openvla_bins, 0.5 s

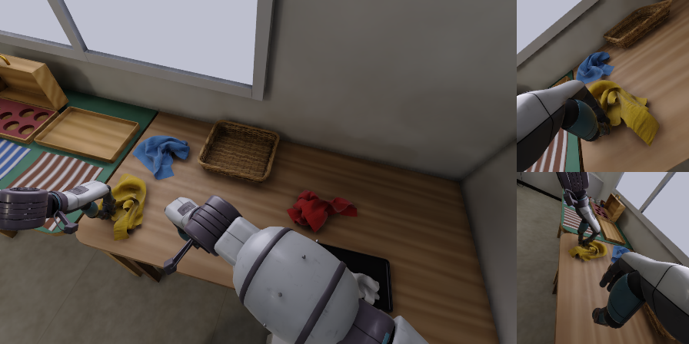R -184 161 673, -6 58 81, -66 -64 40, 50, tips 21 23 153, 30 93 155, 6 93 154. L -478 126 799, -8 58 81, -30 76 -57, 0, tips 22 -48 154, 31 -66 156, 6 -64 155. Base. Camera 777, 7 -58 -81

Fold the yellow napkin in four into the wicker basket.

128 128 128 128 128 128 107 128 128 128 128 128 128 128 128 128 129 117 112 128 129 127 0 128 128 128 128 128 128 128 128 128 128 128 128
